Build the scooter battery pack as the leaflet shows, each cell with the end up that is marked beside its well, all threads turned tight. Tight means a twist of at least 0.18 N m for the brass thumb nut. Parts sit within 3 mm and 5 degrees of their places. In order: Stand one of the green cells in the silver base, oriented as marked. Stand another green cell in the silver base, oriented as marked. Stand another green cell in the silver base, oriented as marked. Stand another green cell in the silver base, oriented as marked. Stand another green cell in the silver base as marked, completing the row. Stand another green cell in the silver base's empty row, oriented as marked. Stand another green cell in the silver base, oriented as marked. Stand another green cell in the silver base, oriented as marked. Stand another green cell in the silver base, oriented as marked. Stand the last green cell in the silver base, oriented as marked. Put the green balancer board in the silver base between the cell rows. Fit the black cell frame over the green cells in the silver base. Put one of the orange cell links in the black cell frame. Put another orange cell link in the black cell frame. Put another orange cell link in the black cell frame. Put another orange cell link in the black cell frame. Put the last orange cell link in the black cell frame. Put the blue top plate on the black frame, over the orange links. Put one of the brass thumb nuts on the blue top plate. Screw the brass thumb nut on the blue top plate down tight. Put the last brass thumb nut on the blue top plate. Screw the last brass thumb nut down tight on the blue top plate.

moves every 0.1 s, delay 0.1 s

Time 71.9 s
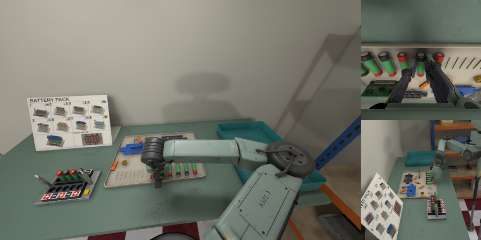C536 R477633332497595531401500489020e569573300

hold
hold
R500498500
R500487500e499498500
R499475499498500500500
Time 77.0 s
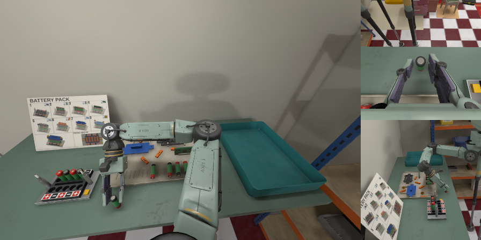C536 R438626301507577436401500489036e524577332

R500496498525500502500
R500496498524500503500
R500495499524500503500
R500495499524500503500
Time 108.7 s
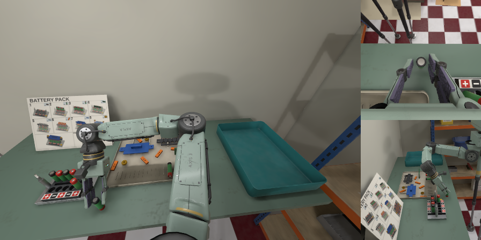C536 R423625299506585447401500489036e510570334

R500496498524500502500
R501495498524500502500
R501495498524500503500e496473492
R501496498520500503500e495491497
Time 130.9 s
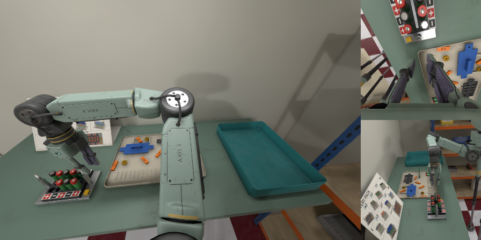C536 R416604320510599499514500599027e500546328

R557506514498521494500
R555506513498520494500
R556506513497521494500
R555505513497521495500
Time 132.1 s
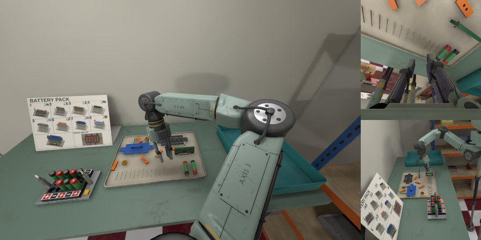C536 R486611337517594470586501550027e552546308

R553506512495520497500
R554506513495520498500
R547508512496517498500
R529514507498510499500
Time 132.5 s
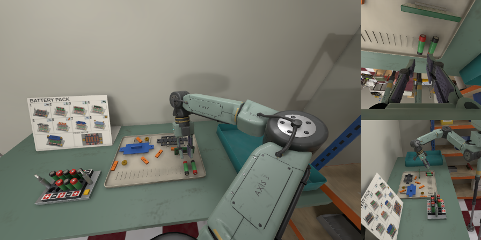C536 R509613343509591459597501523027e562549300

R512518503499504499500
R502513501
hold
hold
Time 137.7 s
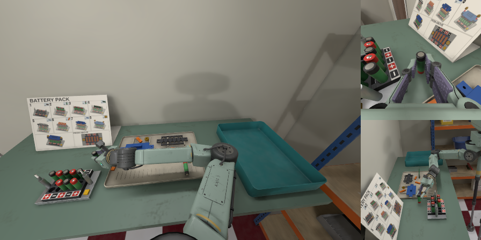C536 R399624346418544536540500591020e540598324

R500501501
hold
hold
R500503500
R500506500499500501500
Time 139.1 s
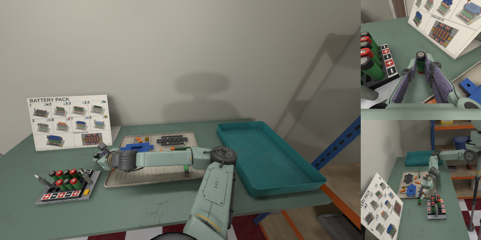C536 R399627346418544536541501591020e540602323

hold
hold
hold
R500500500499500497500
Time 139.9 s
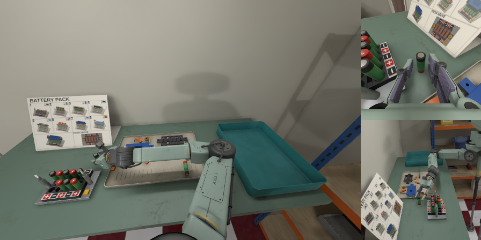C536 R399627346422553534541501591036e537592326

R496495502490500476500
R497495501489500476500
R497495501489500475500
R497496500489500475500
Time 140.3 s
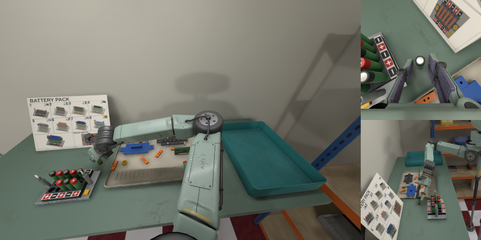C536 R398625347445580524541500591036e521564331

R497496500489499476500
R497496501489500476500
R497496501490500476500
R497496500491500479500
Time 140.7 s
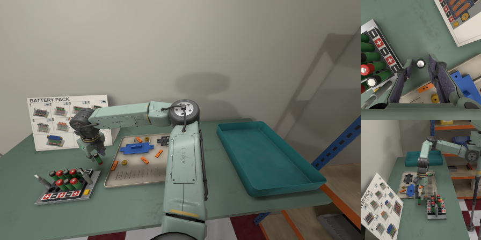C536 R396624348476597510541501591036e501557332

R498497500494500485500
R500499501497500491500
R500500500499500496500
hold
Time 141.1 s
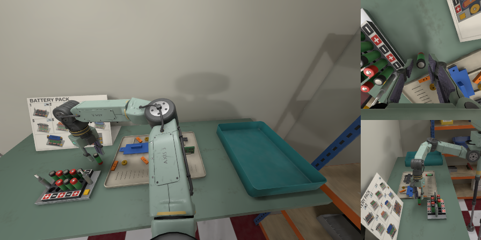C536 R395622348499600500540500591036e485556331

R500501500
hold
hold
R500500500500500500464
hold
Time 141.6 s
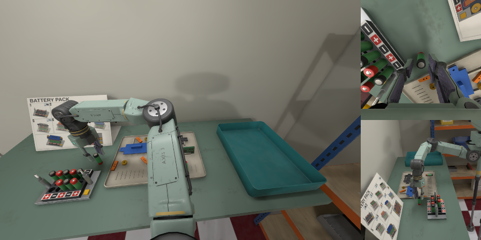C536 R396622348500600500541500591036e484556331

hold
hold
hold
hold
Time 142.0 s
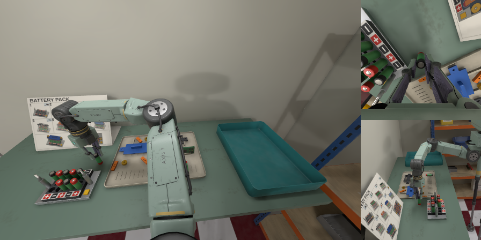C536 R396622348500600500541500591020e484556331

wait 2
R500498500
R500489500
R499478498500499500500
R495466492500496500500
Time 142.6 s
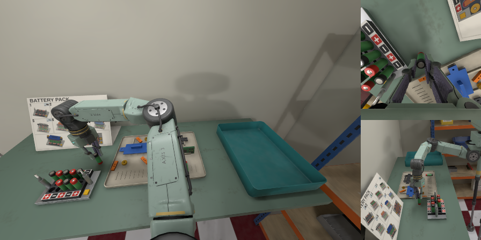C536 R396621348500600500541500591019e484555330

R491459483500491500500
R485462473500486500500
R481471466500483499500
R478476461500480499500
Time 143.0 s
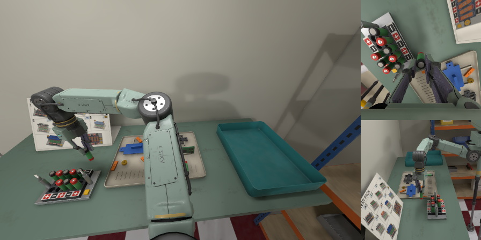C536 R392606341499600500529500596019e482549328

R477477460500479500500
R477477458500478500500
R479481460500479500500
R479495462499481500500
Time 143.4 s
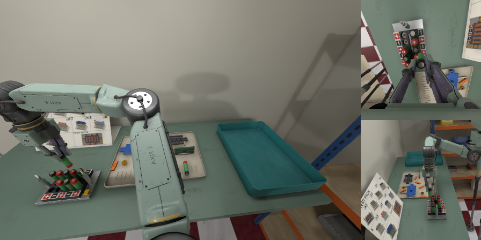C536 R383596324500600501499499600019e472545324

R482512468499484500500
R488531480500490500500
R496541492500496500500
R500538499
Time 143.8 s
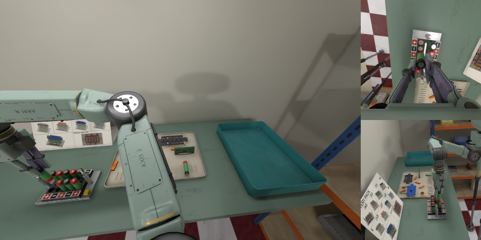C536 R375599311500600500477500597019e465547322

R500525501
R500512501
R500504500
hold
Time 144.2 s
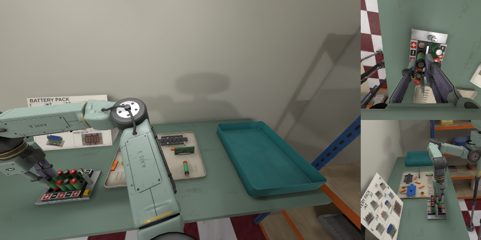C536 R375611311500600500476500597019e465552324

hold
R501501500
R501503500
R500506500
R500506500
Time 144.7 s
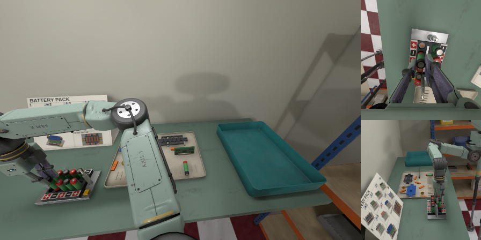C536 R375612311500600500476500597019e465552324

R500506500
R500505501
R500506501
R500506501
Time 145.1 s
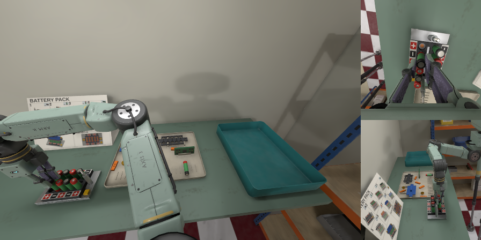C536 R375615311500600500476500597019e465554324

R500506500
R500505500
R500505500
R500504500
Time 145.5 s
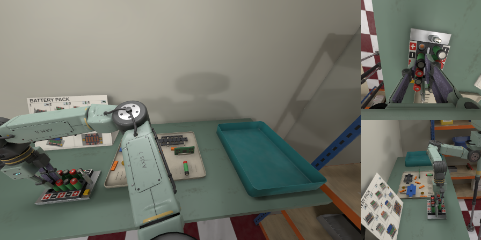C536 R375617311500600500476500597019e465555325

hold
hold
R500501500500500500510
R500501500500500500508
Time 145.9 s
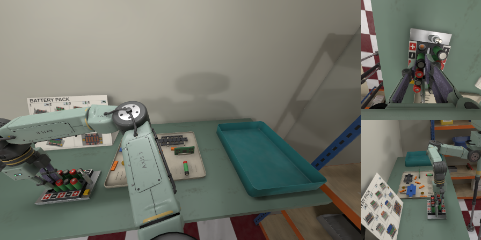C536 R375618311500600500476500597020e465555325

R500500500
hold
R500496500
R500485500
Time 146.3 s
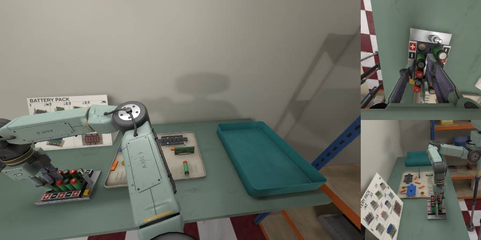C536 R375618311500600500476500597027e465555325

R503473501500501500500
R513463503500505499500
R526465507501510497500e520484501
R541478510501515496500e529495508
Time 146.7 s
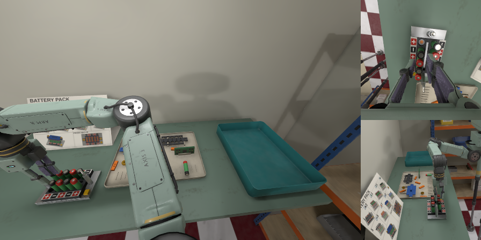C536 R379606312501600500481500598027e467551324

R551495513500518495500e539501512
R554504514499520494500
R554505513499520494500
R556506514499521494500
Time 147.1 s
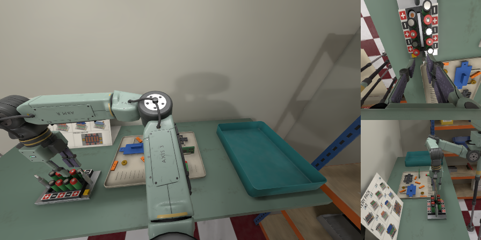C536 R399603317508600499507500600027e482548328

R556506514498521494500
R555506514498521494500
R554506513498520494500
R556506513497520494500
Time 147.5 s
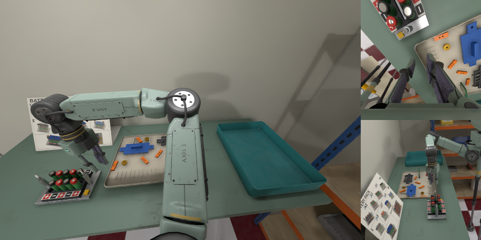C536 R422606323514599494536500593027e502546328

R555506513497520494500
R554506513497520494500
R554506514497520495500
R555506513496521495500
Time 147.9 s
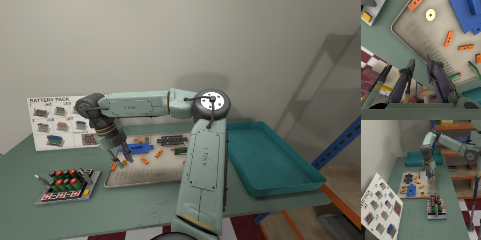C536 R445608329518597486561500579027e521546325

R554505513496520496500
R553505513495520496500
R553505513495520496500
R554506513495520496500
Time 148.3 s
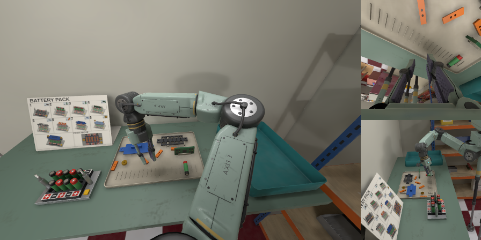C536 R468610334517595474582501557027e539547317

R554505513495520497500
R554505513495520498500
R554506514495520498500
R551506513495519498500
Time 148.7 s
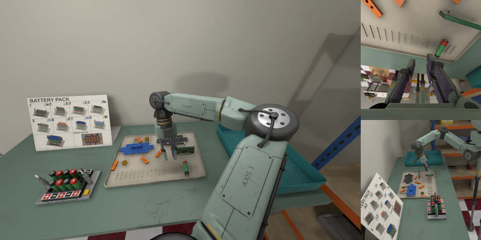C536 R491612340511592463595501531027e553549308

R544508511496516498500
R527514506498510498500
R512517503499504499500
R502512501
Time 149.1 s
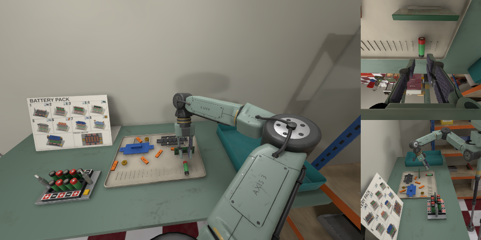C536 R506617343504590456599500511027e561552302

hold
hold
R500500500
R500503500
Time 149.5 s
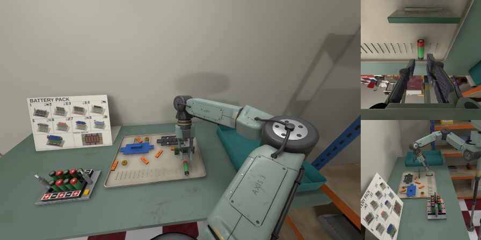C536 R506619344505590456599500511027e562553302

R500512499
R499521498
R499527499
R500526500
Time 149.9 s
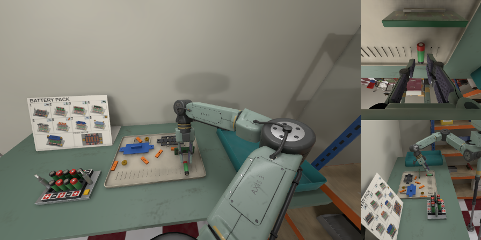C536 R506625343505590456599500511027e562555303

R500521500
R500513500
hold
hold
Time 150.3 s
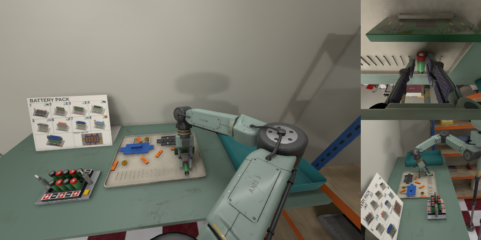C536 R506633343505590456599500511027e562560304

hold
hold
R500500500500500500473
hold
hold
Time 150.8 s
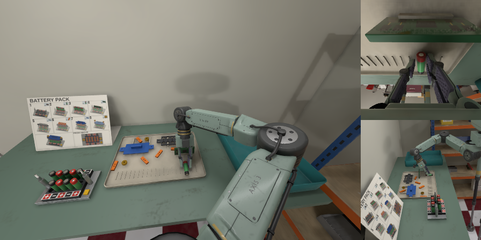C536 R506633343505590456599500511026e563560304

hold
hold
hold
hold
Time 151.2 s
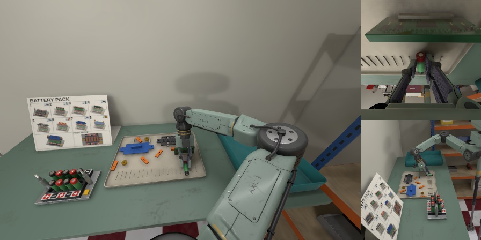C536 R506633343505590456599500511020e563560304

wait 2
R500491500
R500479500
R488471501506496501500
R471471502513491502500
